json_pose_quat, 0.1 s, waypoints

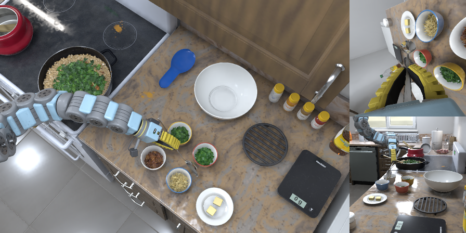R 543 341 179, 83 17 -54, -53 -9 -84, 3. Base. Camera 738 8 1375, -20 33 -92, 87 48 -1
{"arm": {"position": [0.543, 0.341, 0.179], "rotation": [0.377, -0.673, 0.561, -0.300], "gripper": 0.003}, "base": [0.000, 0.000, 0.000]}

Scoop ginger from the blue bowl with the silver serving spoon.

{"arm": {"position": [0.532, 0.312, 0.178], "rotation": [0.446, -0.559, 0.649, -0.260], "gripper": 0.001}}
